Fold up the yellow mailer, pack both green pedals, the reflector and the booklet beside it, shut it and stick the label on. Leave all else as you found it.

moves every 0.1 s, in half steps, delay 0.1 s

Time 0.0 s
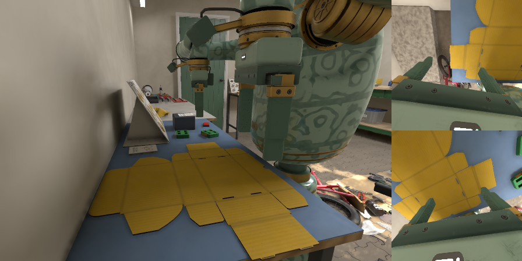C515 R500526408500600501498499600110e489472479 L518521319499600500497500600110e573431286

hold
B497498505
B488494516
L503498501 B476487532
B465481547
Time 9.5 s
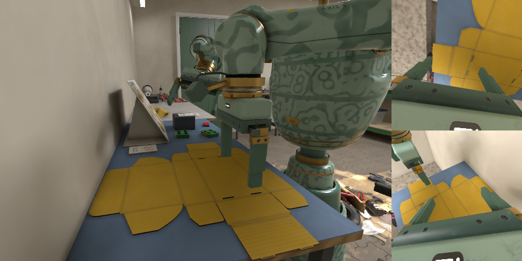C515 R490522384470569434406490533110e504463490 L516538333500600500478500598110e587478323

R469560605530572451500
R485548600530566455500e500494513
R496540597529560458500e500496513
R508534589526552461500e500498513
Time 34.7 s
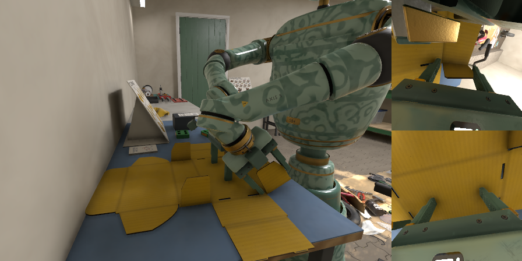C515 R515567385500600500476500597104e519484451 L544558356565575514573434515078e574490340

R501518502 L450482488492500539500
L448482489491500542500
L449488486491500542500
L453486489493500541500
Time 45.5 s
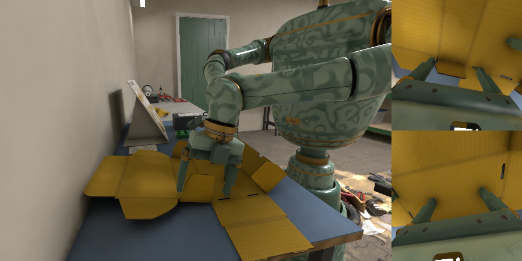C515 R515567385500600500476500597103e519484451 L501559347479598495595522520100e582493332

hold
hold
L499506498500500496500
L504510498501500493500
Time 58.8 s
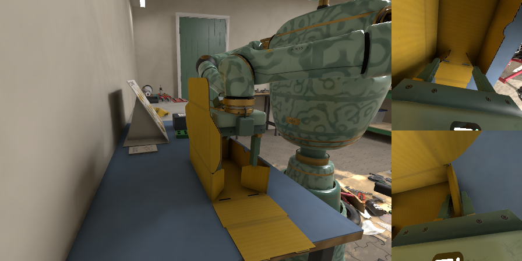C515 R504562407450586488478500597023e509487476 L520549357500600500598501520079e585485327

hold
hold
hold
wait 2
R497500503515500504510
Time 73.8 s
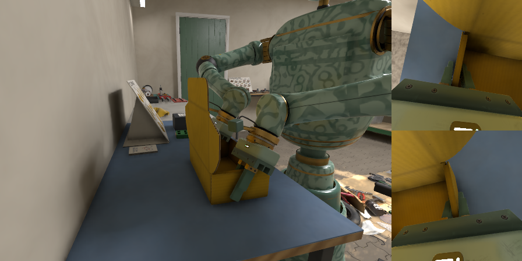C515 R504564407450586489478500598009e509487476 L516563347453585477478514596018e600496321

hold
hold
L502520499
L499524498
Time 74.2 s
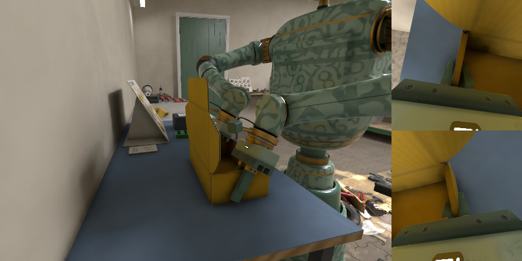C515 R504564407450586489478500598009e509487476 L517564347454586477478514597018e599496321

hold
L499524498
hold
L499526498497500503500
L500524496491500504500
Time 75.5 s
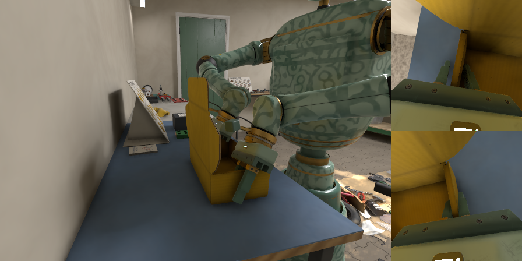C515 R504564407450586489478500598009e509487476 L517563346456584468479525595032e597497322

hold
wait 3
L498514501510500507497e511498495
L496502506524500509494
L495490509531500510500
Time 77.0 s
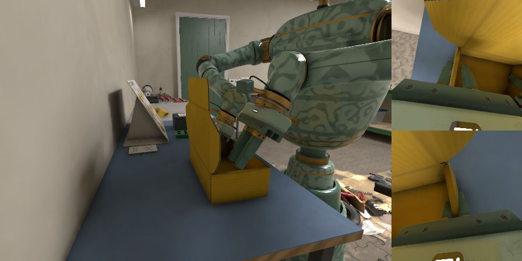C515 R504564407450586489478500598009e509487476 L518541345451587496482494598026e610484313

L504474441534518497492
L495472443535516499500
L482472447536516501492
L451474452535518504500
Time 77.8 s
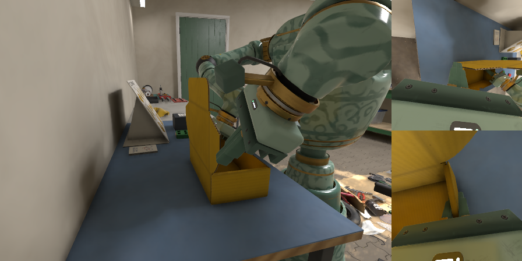C515 R504564407450586489478500598009e509487476 L505531327454577545504451587000e602485316

hold
hold
L500500500500500500500
hold
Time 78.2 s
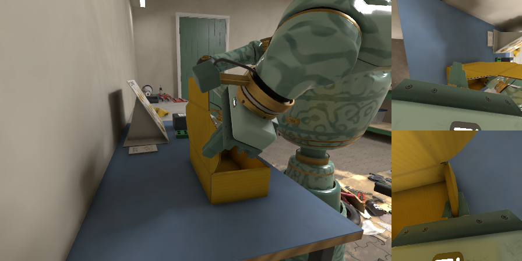C515 R504564407450586489478500598009e509487476 L502530331454575548506448585000e598485318

hold
L518500505
L538500511e545494477
L551502520
L552502531
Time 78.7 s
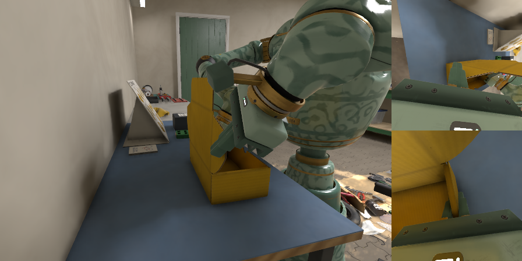C515 R504564407450586489478500597009e509487476 L507530333454575548506449586000e602485316

L547504540
L538502549
L522498556
L505494559
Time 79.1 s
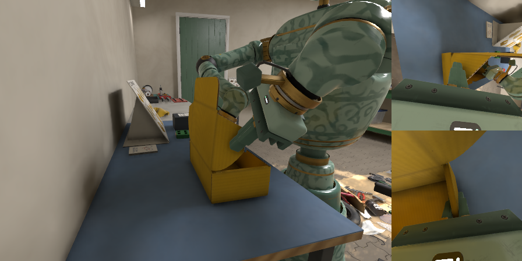C515 R504564407450586488478500597009e509487476 L516530343454575548506449586000e613484312

L483490563
L465490567
L450496558
L441500545
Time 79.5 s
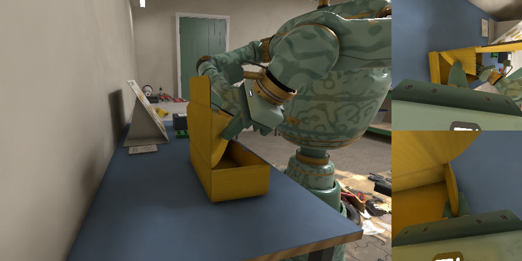C515 R504564408451586487478501597009e509487477 L511529354454575548506449586000e609484313

L442504527
L448506511
L469504504e471498513
L487502501
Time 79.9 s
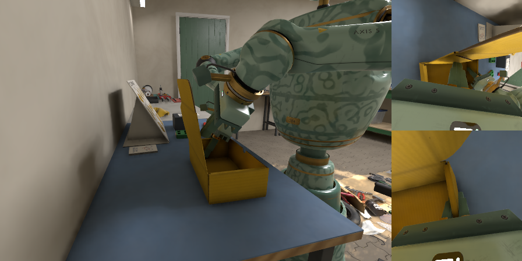C515 R504564408450586490479500598009e509487476 L500530359454575549506448585000e597486319

hold
hold
R500508500
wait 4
L507502501
L545500506
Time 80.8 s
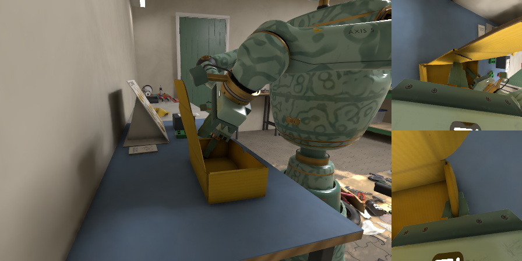C515 R504564408450586490479500598009e509487476 L500530359454575548506448585000e596485319

L587500506
L604500487
L600502463
L582506440499500498500
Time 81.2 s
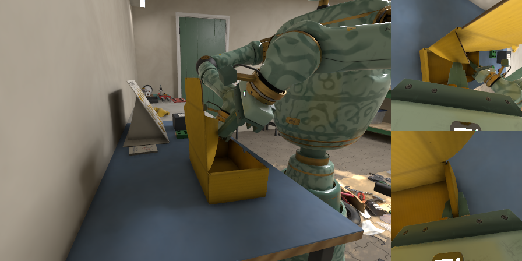C515 R504564408450586489479500598009e509487476 L515530359454574548506449586000e609484313

L567510427495498498510
L548510436483492497500
L533510452471486496508
L525510460464484494500
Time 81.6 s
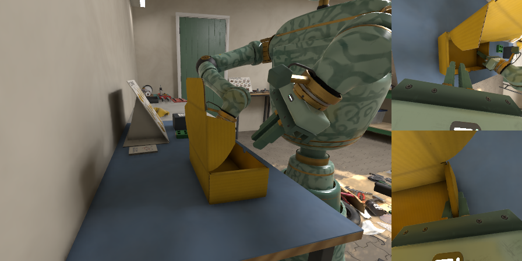C515 R504564408450586489478500598009e509487476 L530531345453579540502456590018e627481309

L524512460464482494508
L523512459463482495500
L522512461463482495508
L522510461464482494500
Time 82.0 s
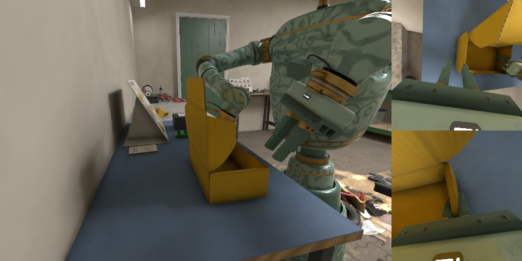C515 R504564408450586489478500598009e509487476 L535534337452587511489481598034e630479308

L521510464467484495500
L513506476479490497500
hold
L500500500
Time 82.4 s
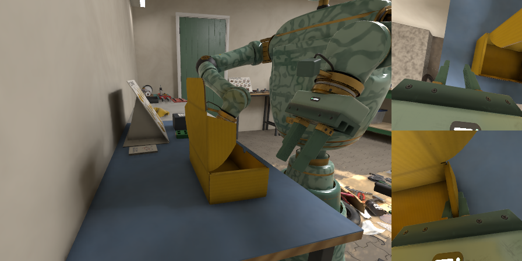C515 R504564408450586489478500598009e509487476 L538536330454588490479500598034e630478308

hold
R500508500499498503517
hold
hold
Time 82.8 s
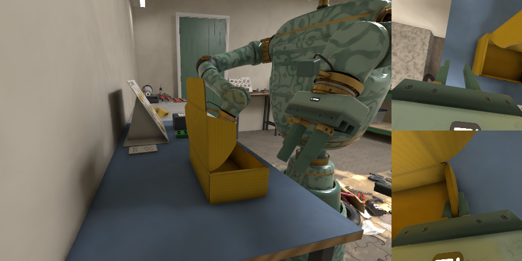C515 R504564407450586489478500598024e509487476 L538536331454588490479500598034e629479308

hold
R501500502
R503470503
R510434502
R514412502
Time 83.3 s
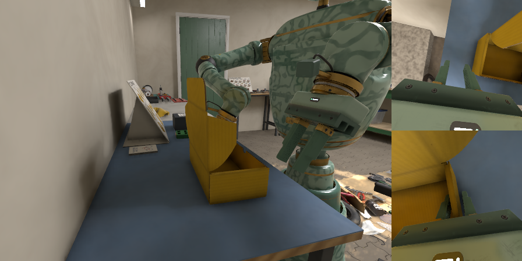C515 R504560408450586489478500597026e508484477 L538536331455589490479500598034e629479308

R514412507500498500500
R510426522503486497500
R507446543504472494500
R508470569507456490500
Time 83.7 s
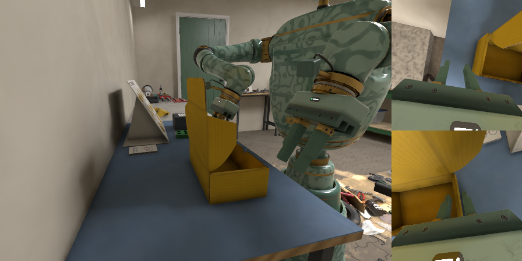C515 R507545410451586487473500596026e506475480 L538536330454588490479500598034e629478308

R510488588508442488500e496486634
R510498597509436487500e509492648
R510500599509434487500
R512500598512434488500
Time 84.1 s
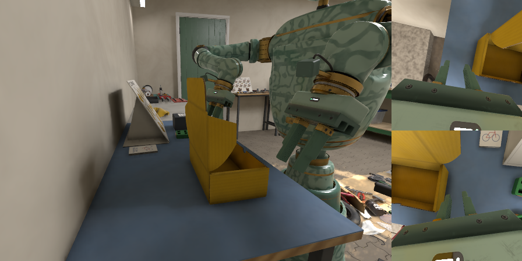C515 R509541429468591474435499576026e506472514 L538536331454588490479500598034e629478308

R513500600513434490500
R512500598513434490500
R513502595514434491510
R512502592517434494500
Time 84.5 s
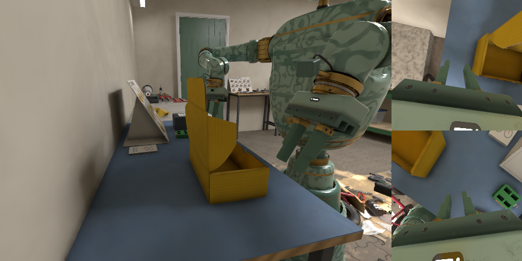C515 R512541450488595472407499537026e517470537 L538536331454588490479500598034e629478308

R511502585517436499529
R509500577518436501500
R509500573518434501521
R507502567517434503500
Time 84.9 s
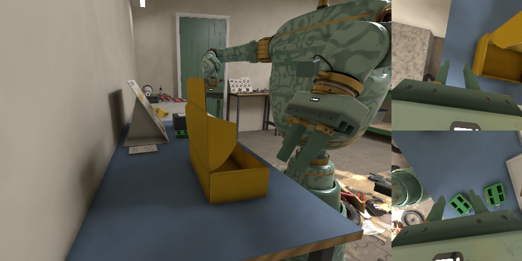C515 R514541465499598479400498496057e523470546 L538536331454588490479500598034e629479308

R506510561517438503506
R507534548513452500500
R504556533509470500500
R502544519
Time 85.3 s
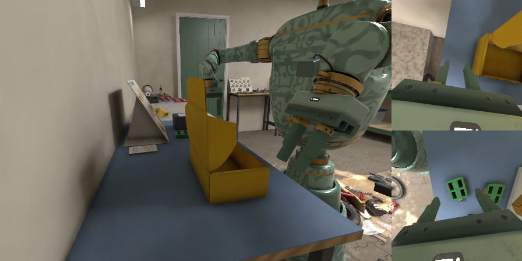C515 R515544477504599491411500455084e527470551 L538536331454588490479500598034e629478308

hold
hold
hold
R499540494e484504485
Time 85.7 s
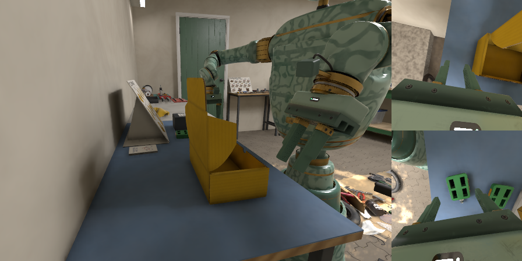C515 R515550480505600493413500450084e528472551 L538536331454588490479500598034e629478308

R499578489500502500500 Le496492500
R498578492
R501554497
R503530501
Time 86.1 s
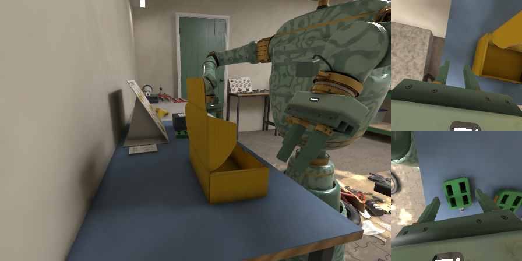C515 R515563478505600493413501451084e523476546 L538536331455589490479500598034e629477308

R502516499
hold
R500502500
hold
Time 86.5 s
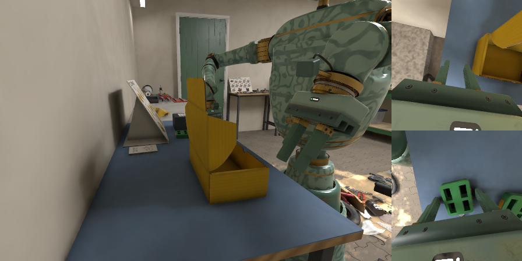C515 R515566478505600493413500451084e523477545 L538536331455589490479500598034e629477308

R501500502500500500469
hold
hold
hold
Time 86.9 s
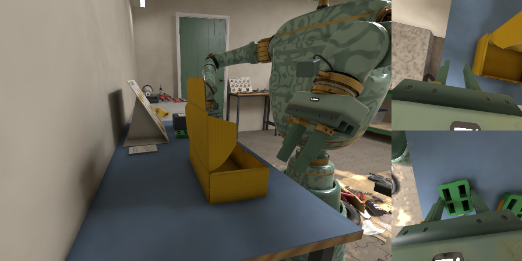C515 R515566478504600493413500451060e523477545 L538536331455589490479500598034e629477308

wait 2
R502474499500500500490
R502446499500504500500
R500416500500524500500
R500400496500546500500
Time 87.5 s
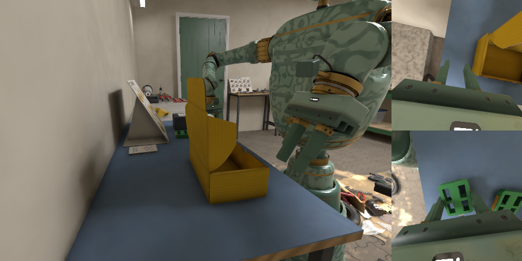C515 R515556478504600492410500457060e525473548 L538536331455589490479500598034e629477308

R500406471500560500500
R498428444500566500500
R495458414500564500500
R495484394499560498500
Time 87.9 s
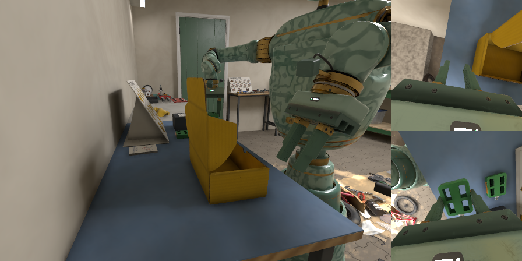C515 R515541470500600491400500496060e523469546 L538536331454588490479500598034e629477308

R494496388499558498500e432482386
R494498388498556501500
R494498386498558501500
R496498387498558501500
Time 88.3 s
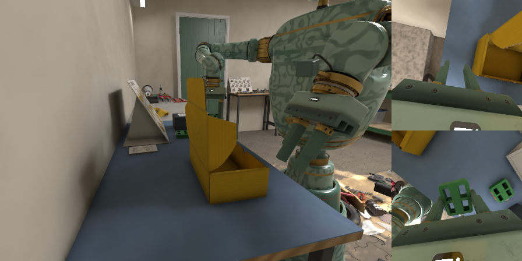C515 R513541444497600493409500542060e507465517 L538536331455589490479500598034e629477308

R496498387498558501500
R494498386498556501500
R494498386498556501500
R494496388498558501500
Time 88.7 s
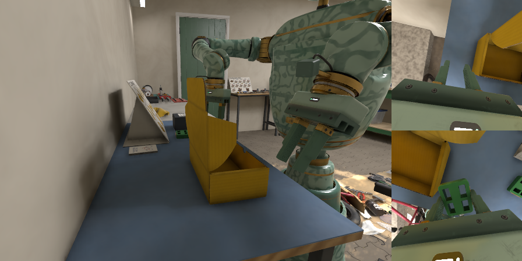C515 R512541420494600495434500575060e504463490 L538536331455589490479500598034e629477308

R494498388498558501500
R493502391496556502500
R494524401496550502500
R494550421498540501500
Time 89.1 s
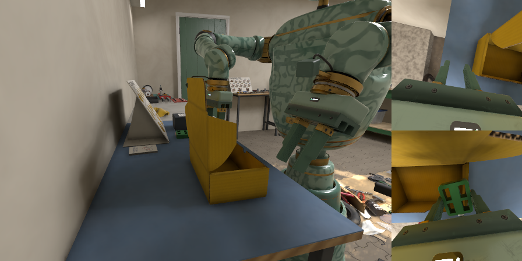C515 R511543397492600498469499595060e509464467 L538536331455589490479500598034e629477308

R497582455498524501500
R497596484
R497584499
R499558503
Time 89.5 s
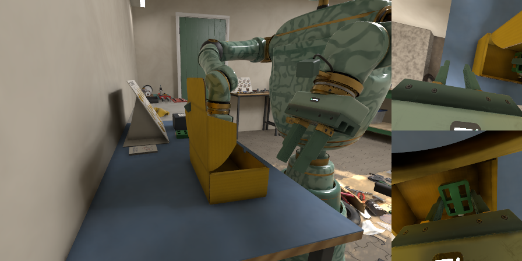C515 R510559391492600499480499598060e513474459 L538536331455589490479500598034e629477308

R499532503
R499516503
R499506503
R501502502500500500513
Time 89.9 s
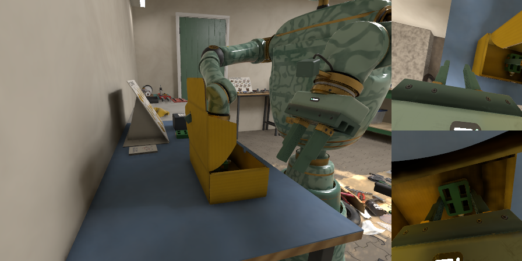C515 R510565391492600498479500598060e514479458 L538536331454589490479500598034e629477308

hold
hold
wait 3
R500458500
R500414500
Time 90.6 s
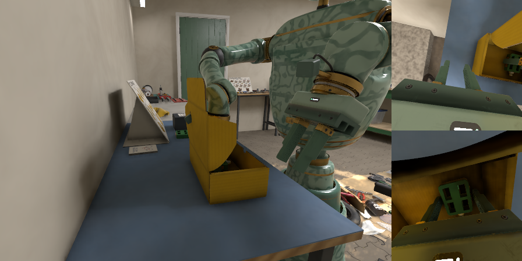C515 R510565391492600498479500598073e514480458 L538536331455589490479500598034e629477308

R500392504
R500400513500498500500
R494428545500482500500
R489458576502466499500
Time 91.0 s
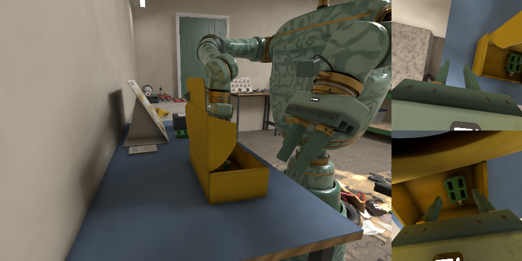C515 R510544393491600497477501597073e510465465 L538536331454588490479500598034e629477308

R485482597502458499500e470480598
R486494603502456499500
R485498606502454499500
R485498606502454499500
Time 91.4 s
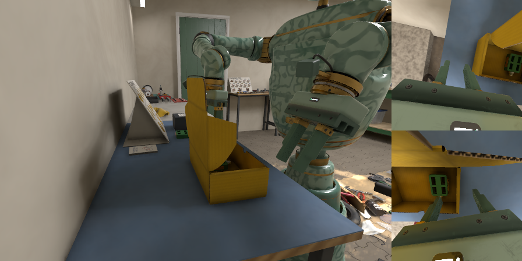C515 R507541410492600495453500588073e505463481 L538536331454589490479500598034e629477308

R485500606502454499500
R483500607502454499500
R475500602502452499500
R465500600502450499500
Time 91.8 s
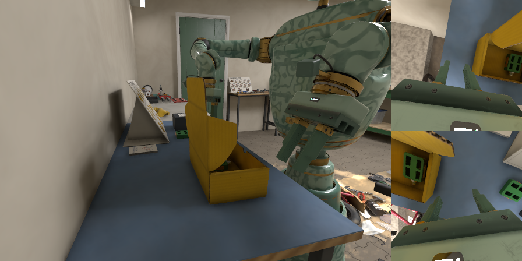C515 R504541432494600493426500568073e505464505 L538536331454588490479500598034e629477308

R457502597502448499500
R453502593500448500503
R448500592500448500500
R448500592503446501500
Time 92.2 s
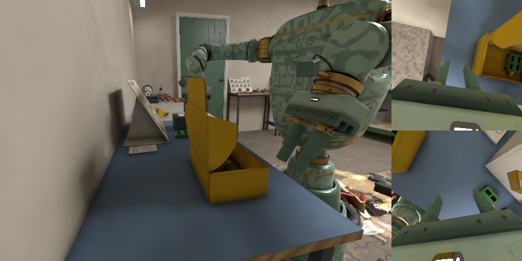C515 R496541452497600491407500536076e510468526 L538536331454588490479500598034e629477308

R448502592501446502500
R452508586500448500500
R463534568500460500500
R476558544503476501500
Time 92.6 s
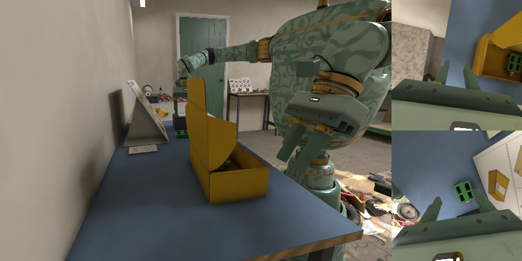C515 R484542473501600491400500494076e518471540 L538536331454588490479500598034e629477308

R490544520501488502500
R496516506501496502500
R500500500
hold
